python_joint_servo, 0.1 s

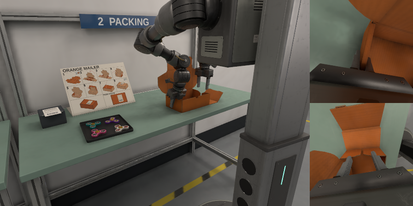R joints 86 18 -111 95 -67 -8 59, 512 -136 107, 5 1 -100, -95 -31 -6, 57. L joints 76 7 -120 99 -66 -40 15, 477 104 25, 38 8 -92, 20 -98 0, 9. Torso joints 847. Base. Camera -543 632 434, 88 -35 -32, -38 -92 -3
right.servo_j([1.509, 0.306, -1.938, 1.653, -1.168, -0.137, 1.023])
right.gripper.move(0.057)
left.servo_j([1.335, 0.124, -2.100, 1.727, -1.158, -0.694, 0.264])
left.gripper.move(0.009)
torso.move(0.847)
base.move(0.000, 0.000, 0.000)

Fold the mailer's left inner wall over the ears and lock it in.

right.servo_j([1.521, 0.409, -1.969, 1.761, -1.072, -0.252, 0.769])
right.gripper.move(0.054)
left.servo_j([1.323, 0.109, -2.116, 1.720, -1.162, -0.745, 0.285])
left.gripper.move(0.008)
